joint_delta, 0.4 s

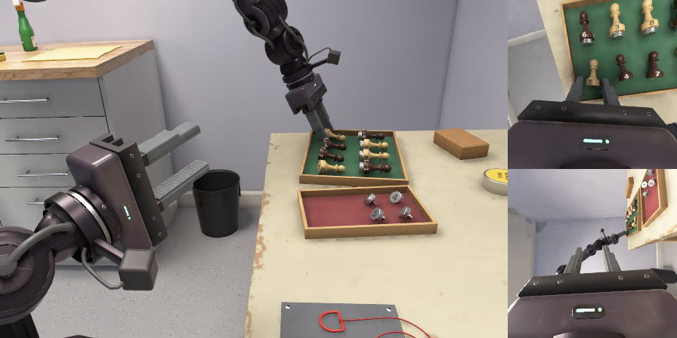R joints 45 15 -67 80 -24 36 -49, 453 220 180, -13 98 15, -2 15 -99, 38. L joints 19 117 -79 95 -7 9 -70, 279 696 26, 37 21 -90, 36 -93 -7, 35. Torso joints 691. Camera 803 -10 350, -67 61 -43, 69 72 -5

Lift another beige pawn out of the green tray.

L500495501496499497502465
